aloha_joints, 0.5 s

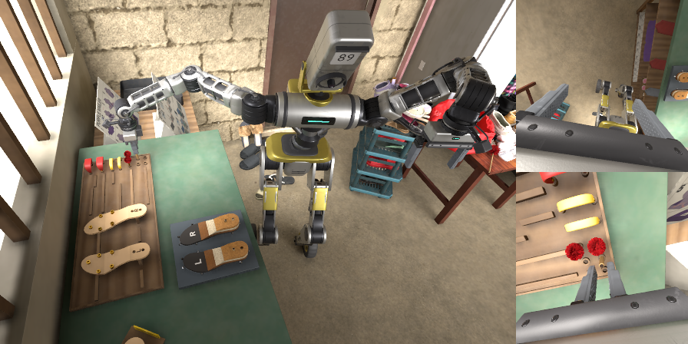R joints 88 132 -106 70 -82 74 12, -30 -715 849, 0 0 -100, -97 -25 0, 19. L joints 155 33 -131 80 139 -103 33, 412 231 1230, 0 0 -100, 0 -100 0, 110. Torso joints 378. Base. Camera 983 -289 1787, -69 7 -72, 4 100 6
[2.700, 0.573, -2.282, 1.393, 2.420, -1.797, 0.576, 1.00, 1.531, 2.304, -1.846, 1.213, -1.436, 1.292, 0.204, 0.17, 0.378, 0.000, 0.000, 0.000]

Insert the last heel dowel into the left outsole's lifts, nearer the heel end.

[2.700, 0.572, -2.282, 1.391, 2.421, -1.799, 0.575, 1.00, 1.572, 2.296, -1.883, 1.196, -1.455, 1.277, 0.202, 0.17, 0.377, 0.000, 0.000, 0.000]
